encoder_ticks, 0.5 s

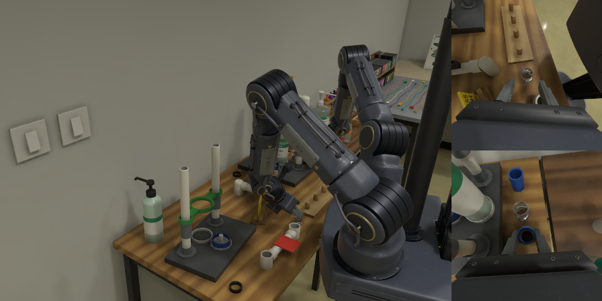R joints 55 42 -20 98 94 32 42, 340 -618 25, 55 -15 -82, -26 -97 0, 33. L joints -29 63 -3 110 60 32 33, 295 -125 66, -33 -59 -74, -87 49 0, 50. Torso joints 524. Base. Camera 106 974 791, 32 -84 -43, -93 -36 1
2671,2531,1824,3160,3115,2410,2531,33,1722,2762,2014,3298,2728,2411,2427,50,524,0,0,2048

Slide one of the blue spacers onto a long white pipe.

2658,2442,1802,3236,3018,2443,2541,21,1722,2762,2014,3298,2728,2410,2427,50,525,0,0,2048
